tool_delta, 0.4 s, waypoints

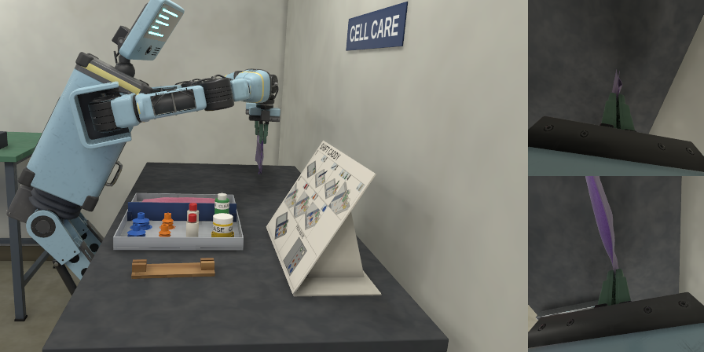R 10 270 1770, 0 100 -1, 99 1 10, 2. L -10 269 1979, 0 100 0, 100 0 9, 2. Base. Camera 462, 1 22 97, 100 -5 0

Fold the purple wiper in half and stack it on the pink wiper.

R498500500500500500501 L498500499500500500501 B478459476
